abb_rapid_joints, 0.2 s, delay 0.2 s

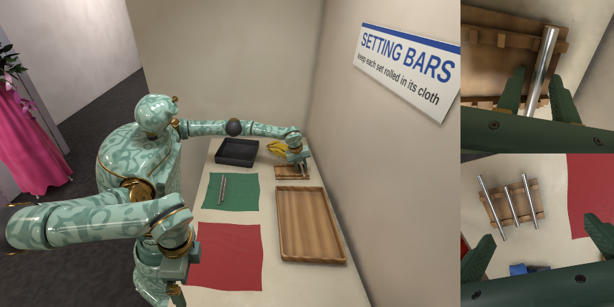R joints 38 131 -15 113 164 -107 42, 331 -464 248, 0 0 -100, 0 100 0, 110. L joints 99 13 -86 34 -126 84 88, 759 210 28, 33 0 -95, 95 0 33, 31. Torso joints 225. Base. Camera 479 -734 786, -8 82 -57, 100 5 -5
T_ROB_R: MoveAbsJ [38.3,131.2,-15.3,113.4,163.8,-107.3,42.2], vmax, fine, tool0;
T_ROB_R: g_MoveTo 110.0;
T_ROB_L: MoveAbsJ [99.4,13.3,-86.2,34.0,-125.6,84.0,87.7], vmax, fine, tool0;
T_ROB_L: g_MoveTo 31.1;
Set_torso [225.3];
Set_base [0.0,0.0,0.0];

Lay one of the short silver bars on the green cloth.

T_ROB_L: MoveAbsJ [99.2,13.2,-86.2,34.0,-125.7,83.7,88.0], vmax, fine, tool0;
T_ROB_L: g_MoveTo 18.4;
Set_base [0.0,-0.1,0.0];
